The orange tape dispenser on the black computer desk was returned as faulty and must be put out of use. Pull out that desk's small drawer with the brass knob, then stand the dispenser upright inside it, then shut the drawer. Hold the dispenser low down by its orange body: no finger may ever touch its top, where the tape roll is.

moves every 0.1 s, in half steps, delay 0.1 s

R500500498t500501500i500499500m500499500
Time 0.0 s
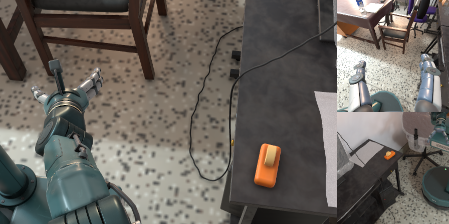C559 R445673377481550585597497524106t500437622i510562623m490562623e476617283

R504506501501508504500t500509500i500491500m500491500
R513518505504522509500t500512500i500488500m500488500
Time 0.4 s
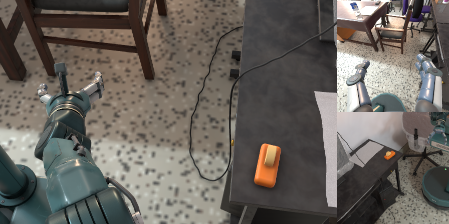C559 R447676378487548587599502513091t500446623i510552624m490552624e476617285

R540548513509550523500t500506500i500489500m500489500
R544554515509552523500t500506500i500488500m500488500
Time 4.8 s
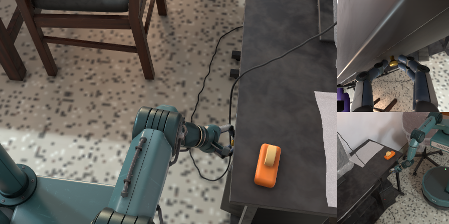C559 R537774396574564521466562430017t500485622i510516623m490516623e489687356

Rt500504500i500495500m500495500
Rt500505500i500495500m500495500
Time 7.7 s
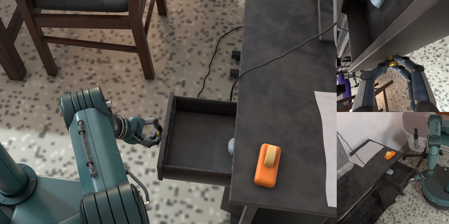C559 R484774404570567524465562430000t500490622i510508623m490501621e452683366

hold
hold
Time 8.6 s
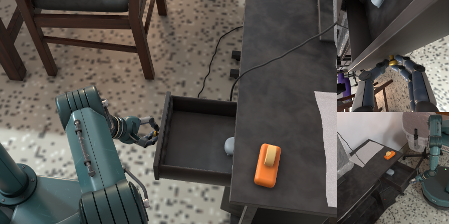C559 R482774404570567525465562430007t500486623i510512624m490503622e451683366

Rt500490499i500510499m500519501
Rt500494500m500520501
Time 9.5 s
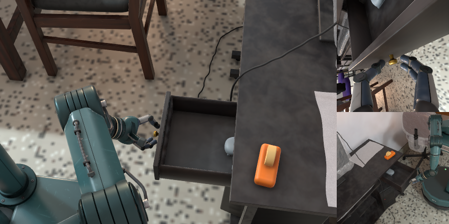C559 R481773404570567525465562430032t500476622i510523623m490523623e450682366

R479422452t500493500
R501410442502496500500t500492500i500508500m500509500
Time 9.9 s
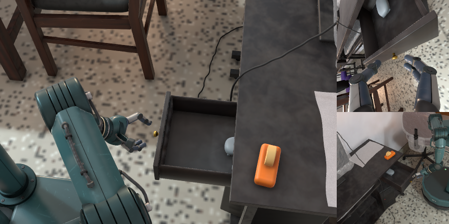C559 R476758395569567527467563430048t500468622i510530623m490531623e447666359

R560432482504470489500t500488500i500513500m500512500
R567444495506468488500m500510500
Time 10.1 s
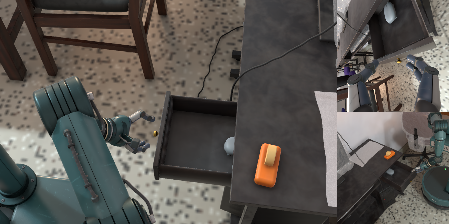C559 R480748391568565534474564428058t500463622i510536623m490536623e451658352

R567450497505466487500
R567454495503466485500
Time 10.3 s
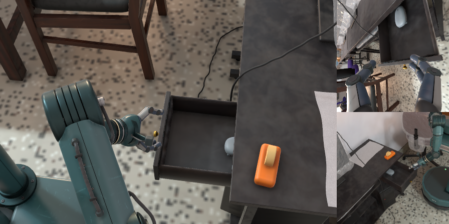C559 R489741391565561545488567427074t500455622i510544623m490544623e460651345

R564458492501464485500
R563460488501464485500
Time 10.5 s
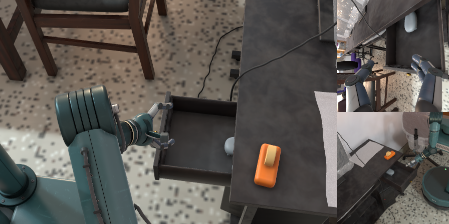C559 R495737391563558552498568426077t500454622i510545623m490545623e463650343

R560462484498466484500
R559466480496466482500
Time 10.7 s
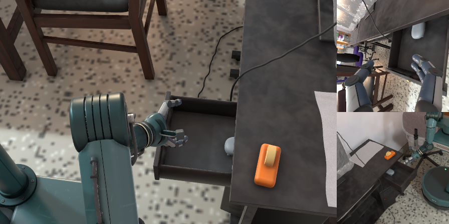C559 R502733390558555560512567427077t500454622i510546623m490545623e470647338

R559472478496466482500
R558476475494468483500
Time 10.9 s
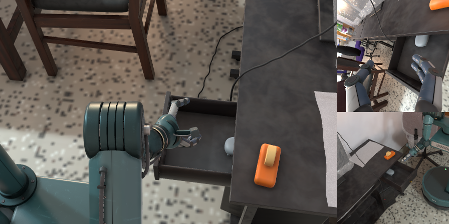C559 R508729388554552566525565428078t500454622i510546623m490545623e477645333

R555478471492468481500
R552484468492468481500
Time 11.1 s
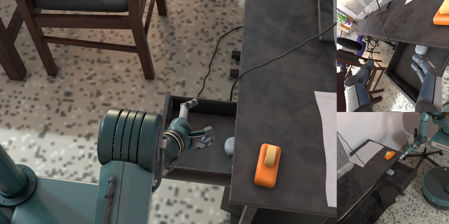C559 R515726386549550571538561431078t500454622i510546623m490545623e483643328

R550488466490468482500
R549492464487470480500
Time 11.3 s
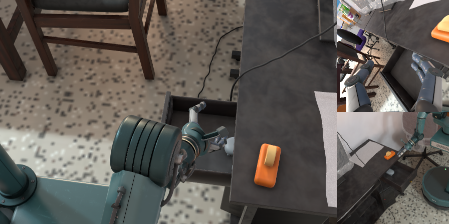C559 R520725383544550575550556434078t500454622i510546623m490545623e489642323

R546496461487470480500
R546502457485470481500
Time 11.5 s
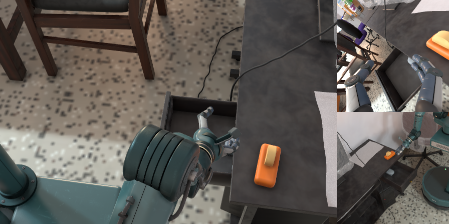C559 R526724379539550577561549438078t500454622i510546623m490545623e494641318

R545504455483472481500
R543508453481472482500
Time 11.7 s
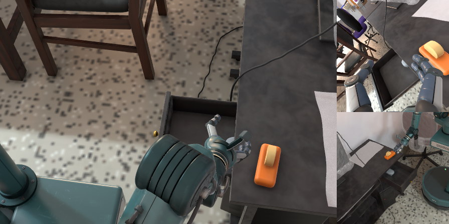C559 R531724375534552579571541443078t500454622i510546623m490545623e499641313

R540510450481472482500
R538514448480474482500
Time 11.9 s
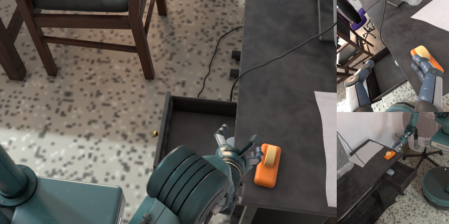C559 R537726369529556578581529449078t500454622i510546623m490545623e505642306

R537516446480476482500
R537516446478476483500
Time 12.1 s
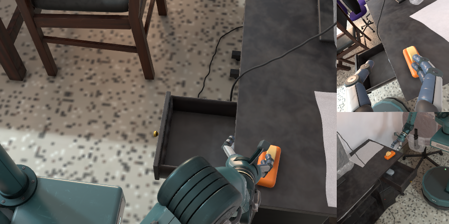C559 R541727364526558577586522454078t500454622i510546623m490545623e506642304

R535516447478474483500
R531514454480478484500
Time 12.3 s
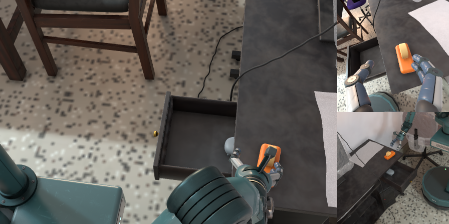C559 R545729359523563574591513461078t500454622i510546623m490545623e509642301

R522512462485484489500
R511506477490490494500
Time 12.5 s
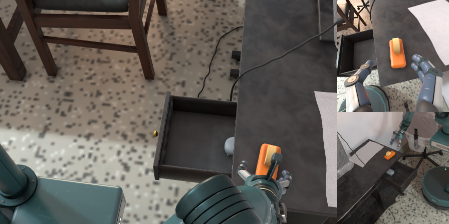C559 R549731353521567571595504468078t500454622i510546623m490545623e512643298

R504502491495496497500
hold
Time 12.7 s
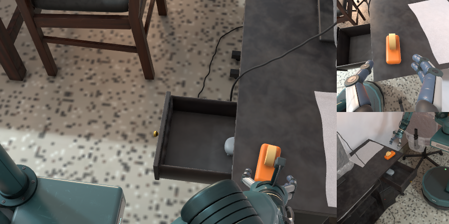C559 R550732350520570569596500472078t500454622i510546623m490545623e513643297

hold
hold
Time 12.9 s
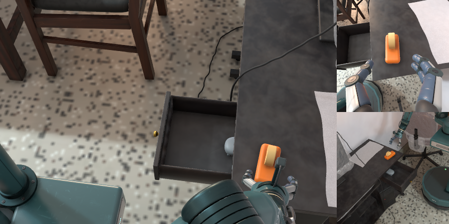C559 R551732350520570569596500472078t500454622i510546623m490545623e513643297

hold
R502516516t500504500i500496500m500496500
R506536536t500507500i500495500
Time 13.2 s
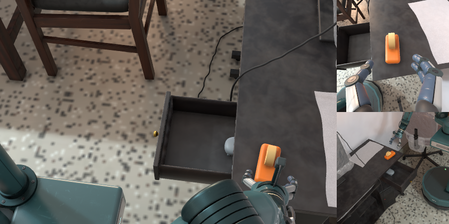C559 R551732351520570569596500472078t500454622i510546623m490545623e513643297

R510550551t500503500i500497500m500498500
R510554555t500505500i500496500m500497500
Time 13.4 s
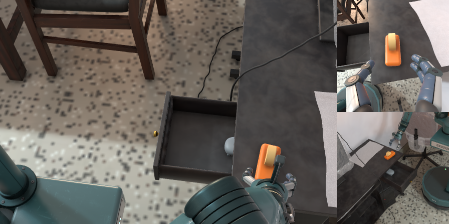C559 R551736354520570569596500472072t500457622i510543623m490543623e515646301

R512550551t500513499i500490500m500490500
R511542541t500501500i500494500m500495500
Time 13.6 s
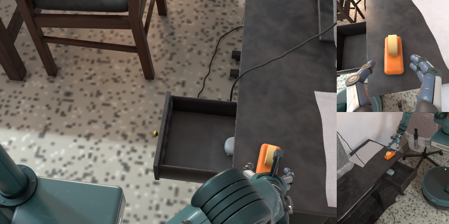C559 R553744362519570569596500473066t500460622i510541623m490541623e519655308

R507532531t500499500i500495500m500495500
R505522521t500498500i500495500m500495500
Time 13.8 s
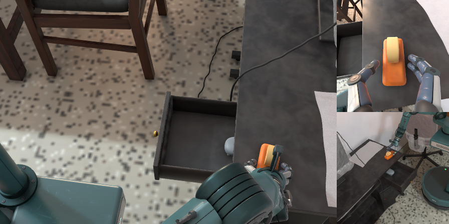C559 R554747365519570569596500473056t500465622i510536623m490536623e519657310

R502510510i500495500
Rt500503500i500495500m500495500
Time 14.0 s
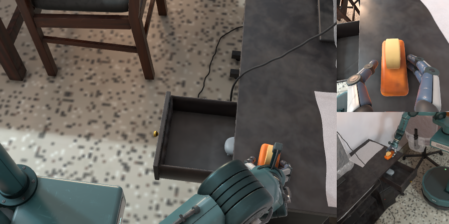C559 R555750368520570569596500473058t500462622i510534623m490535623e520660312

Rt500505500i500500501m500495500
Rt500505500i500501500m500495500
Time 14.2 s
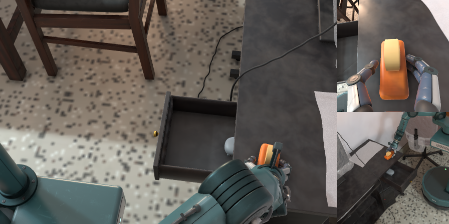C559 R555750369520570569596500472054t500463622i510532623m490532623e520661313

R498498500t500505500m500495500
Rt500505500m500500499e495508495
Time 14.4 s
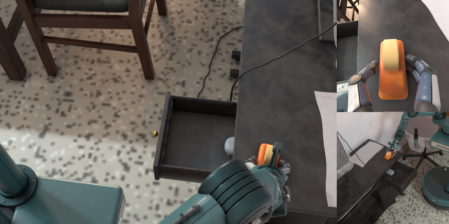C559 R555750368520570569596500472050t500467622i510532623m490530623e520661313

Rt500508499i500493499m500493499
Rt500519495i500484497m500484496
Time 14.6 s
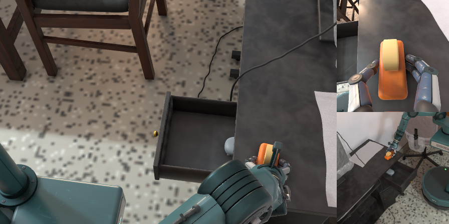C559 R555750369520570569596500473049t500468622i510532623m490530623e520661312

R498498498t500528490i500477494m500474493
Rt500528490
